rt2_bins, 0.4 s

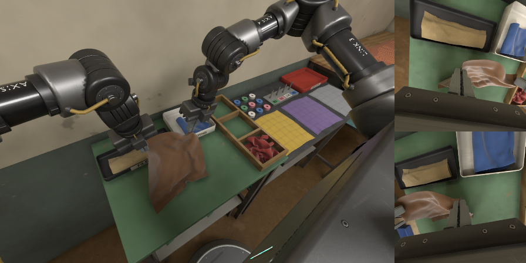R 506 -83 164, 17 17 -97, 0 -99 -17, 2. L 519 90 164, 14 -18 -97, -8 -98 17, 3. Base. Camera 162 175 615, 52 -43 -74, -60 -80 5

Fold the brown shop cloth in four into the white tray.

0 137 127 181 130 109 118 242 137 129 181 129 106 131 249 128 128 128
